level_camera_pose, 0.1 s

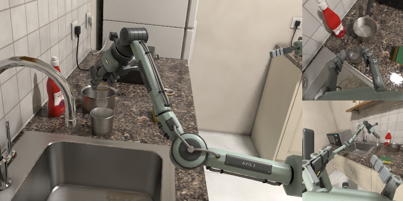R 493 259 1023, -79 7 -61, -54 39 75, 116. L -124 395 946, -39 79 47, 77 -1 64, 50. Camera 579, 4 43 90, 100 -9 0
R623565506421507439446539575116 L469599487461579547577499564050

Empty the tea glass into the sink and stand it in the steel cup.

L469599487461579547577500564038
